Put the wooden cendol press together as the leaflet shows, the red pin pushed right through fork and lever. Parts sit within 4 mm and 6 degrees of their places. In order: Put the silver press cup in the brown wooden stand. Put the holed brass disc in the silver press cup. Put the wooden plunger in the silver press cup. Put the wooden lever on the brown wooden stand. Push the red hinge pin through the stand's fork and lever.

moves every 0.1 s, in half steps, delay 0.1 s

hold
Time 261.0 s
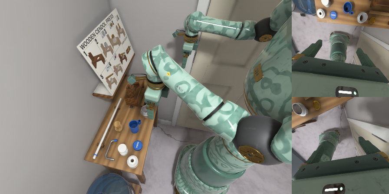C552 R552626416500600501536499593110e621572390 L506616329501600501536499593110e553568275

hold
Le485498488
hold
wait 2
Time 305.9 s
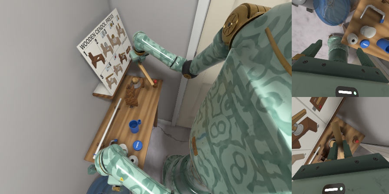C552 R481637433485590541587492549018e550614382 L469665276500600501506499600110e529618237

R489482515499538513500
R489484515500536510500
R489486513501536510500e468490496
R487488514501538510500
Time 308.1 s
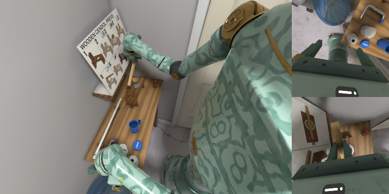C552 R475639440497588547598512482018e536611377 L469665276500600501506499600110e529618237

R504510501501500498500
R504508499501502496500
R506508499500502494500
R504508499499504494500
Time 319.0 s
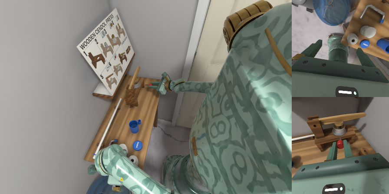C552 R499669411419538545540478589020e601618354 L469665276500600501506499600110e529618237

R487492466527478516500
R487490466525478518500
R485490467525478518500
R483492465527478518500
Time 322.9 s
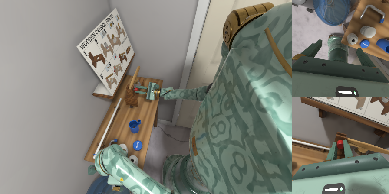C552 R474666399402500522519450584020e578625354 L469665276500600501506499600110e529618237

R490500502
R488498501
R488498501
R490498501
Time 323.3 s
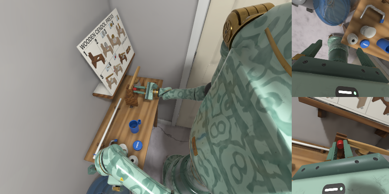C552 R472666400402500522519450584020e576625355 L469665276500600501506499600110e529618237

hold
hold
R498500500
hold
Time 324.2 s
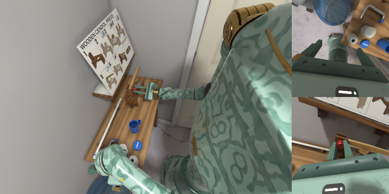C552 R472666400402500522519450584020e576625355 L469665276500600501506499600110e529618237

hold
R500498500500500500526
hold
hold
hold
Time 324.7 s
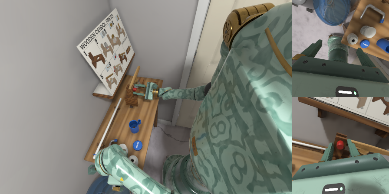C552 R472666400402500522519450584046e576625355 L469665276500600501506499600110e529618237

R504500499
R512498497
R525496492
R547494488
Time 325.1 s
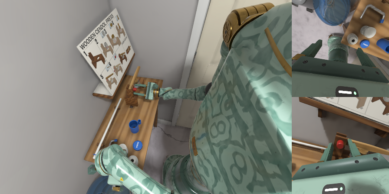C552 R473666399402500522519450584046e577625355 L469665276500600501506499600110e529618237

R564492484
R570488484
R566484485
R552486487
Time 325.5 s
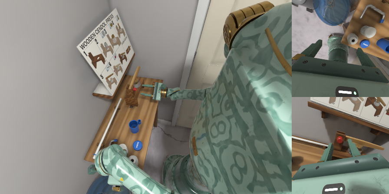C552 R486664396402501522519450584046e588623351 L469665276500600501506499600110e529618237

R537488491
R517494496
R506498499
hold
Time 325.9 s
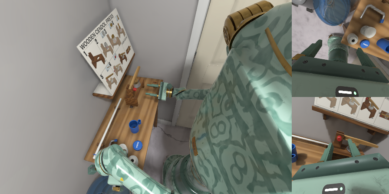C552 R493662395402500522519450584046e596621349 L469665276500600501506499600110e529618237

hold
hold
hold
hold
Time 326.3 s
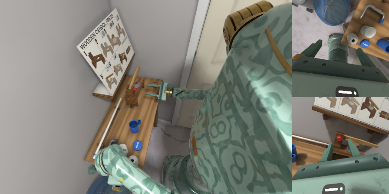C552 R493662395402500522519450584046e596621349 L469665276500600501506499600110e529618237

hold
hold
hold
hold
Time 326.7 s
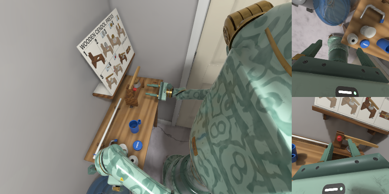C552 R493663395402500522519450584046e596621349 L469665276500600501506499600110e529618237

done
